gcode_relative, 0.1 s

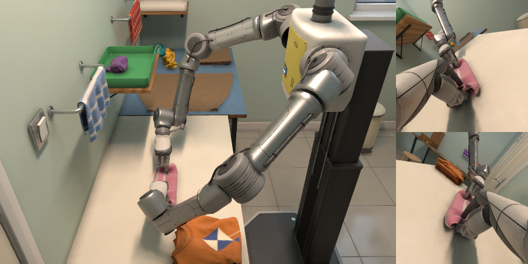R 589 -4 18, 0 31 -95, 0 95 31, 0, tips 17 40 133, 17 63 134, 7 48 68, -11 46 60. L 587 181 18, 0 -31 -95, 0 95 -31, 0, tips 17 -42 132, 17 -63 134, 7 -48 68, -11 -47 60. Base. Camera 463 1118 984, -1 -82 -57, -100 1 -1

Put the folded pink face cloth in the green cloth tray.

G4 P0
